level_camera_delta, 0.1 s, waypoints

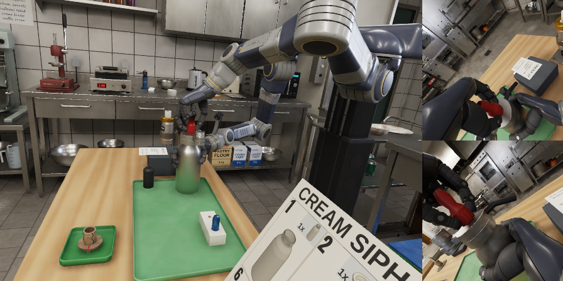R -40 309 757, 1 18 -98, -100 -2 -2, 61, tips 15 11 124, 21 92 126, 5 83 124, -13 89 121, -27 95 107. L -41 211 780, 1 100 -1, 100 -1 -4, 19, tips 16 -30 124, 23 -65 125, 6 -63 125, -10 -42 56, -22 -42 51. Base. Camera 1266, 3 30 95, 100 -9 0

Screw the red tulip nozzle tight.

R499503500500499498485t498525497i500493501m500498500r500500500l501490503 L499499500501541500486t500483494i499509497m500507498r499499499l500500500 B500500500
